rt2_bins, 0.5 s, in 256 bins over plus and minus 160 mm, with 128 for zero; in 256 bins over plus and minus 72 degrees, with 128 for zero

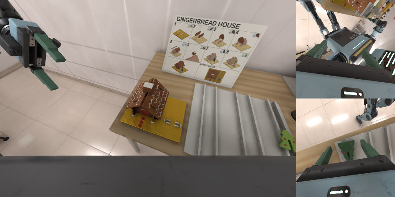R 134 -480 70, -29 16 -94, 46 89 1, 89. L 408 259 250, -59 -65 -48, 10 -65 75, 110. Base. Head 0 54. Camera 191 0 430, 59 0 -81, 0 -100 0

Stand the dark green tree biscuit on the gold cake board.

0 125 128 101 128 128 129 49 128 128 128 128 128 128 0 128 128 128 128 128
